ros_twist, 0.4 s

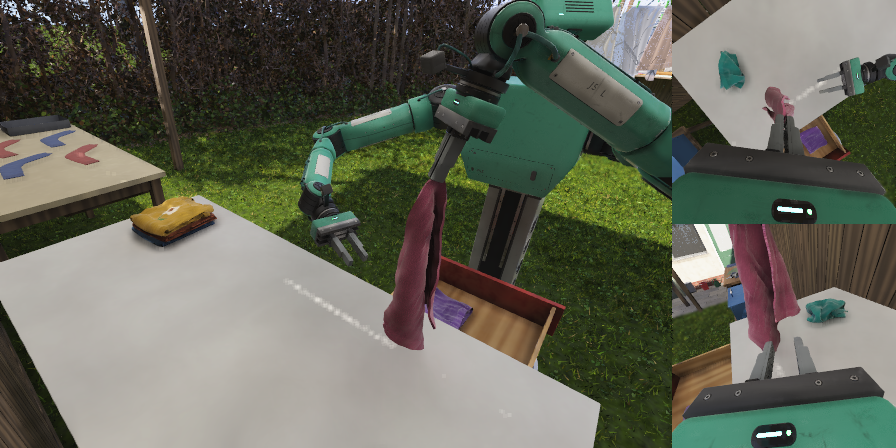R 685 -149 1008, 32 90 -30, 94 -33 1, 30. L 706 16 1261, 21 -20 -96, -70 -71 0, 3. Base. Camera 1222 220 1461, -68 -54 -49, -64 77 3

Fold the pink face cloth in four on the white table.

right_twist: {linear: {x: -0.002, y: 0.047, z: -0.006}, angular: {x: 0.06, y: -0.02, z: -0.26}}
right_gripper: {position: 0.030}
left_twist: {linear: {x: -0.002, y: -0.002, z: -0.001}, angular: {x: -0.01, y: -0.02, z: 0.57}}
left_gripper: {position: 0.002}
cmd_vel: {linear: {x: 0.000, y: 0.000}, angular: {z: 0.000}}
